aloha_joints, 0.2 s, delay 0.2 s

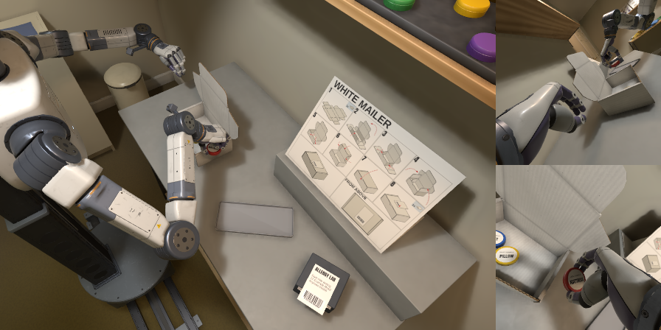R joints 29 39 -44 125 21 -90 54, 487 -163 121, 0 0 -100, 100 -1 0, 45, tips 15 15 124, 24 75 125, 7 75 125, -10 42 56, -22 42 51. L joints 35 52 -43 75 141 -60 -92, 568 239 134, 19 -61 -77, -23 73 -64, 3, tips 15 -38 124, 23 -56 125, 7 -56 125, -10 -40 66, -22 -39 59. Torso joints 744. Base. Camera 192 -782 997, 33 46 -82, 82 -57 0
[0.618, 0.909, -0.754, 1.303, 2.457, -1.050, -1.610, 0.03, 0.015, -0.038, 0.124, 0.023, -0.056, 0.125, 0.007, -0.056, 0.125, -0.010, -0.040, 0.066, -0.022, -0.039, 0.059, 0.509, 0.687, -0.774, 2.178, 0.362, -1.574, 0.945, 0.47, 0.015, 0.015, 0.124, 0.024, 0.075, 0.125, 0.007, 0.075, 0.125, -0.010, 0.042, 0.056, -0.022, 0.042, 0.051, 0.744, 0.000, 0.000, 0.000]

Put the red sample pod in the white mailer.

[0.617, 0.908, -0.753, 1.302, 2.457, -1.050, -1.612, 0.04, 0.015, -0.037, 0.124, 0.023, -0.056, 0.125, 0.007, -0.056, 0.125, -0.010, -0.040, 0.067, -0.021, -0.039, 0.059, 0.602, 0.405, -0.933, 2.002, 0.191, -1.666, 1.021, 0.31, 0.016, 0.030, 0.122, 0.024, 0.068, 0.124, 0.006, 0.067, 0.123, -0.010, 0.042, 0.057, -0.021, 0.042, 0.051, 0.745, 0.000, 0.000, 0.000]
